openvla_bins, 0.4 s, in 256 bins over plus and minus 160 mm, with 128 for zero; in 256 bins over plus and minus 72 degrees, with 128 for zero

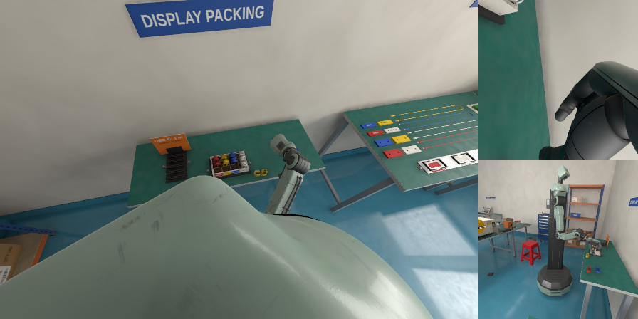R 229 -70 859, 43 -7 90, -68 -69 26, 25, tips 19 26 149, 20 87 150, 8 52 89, -14 48 79. Base. Head 56 59. Camera 1597, 0 -52 -85

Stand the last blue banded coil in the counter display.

178 125 156 137 148 155 55 128 128 128 128 128 128 128 128 128 128 128 128 128 128 128 128 128
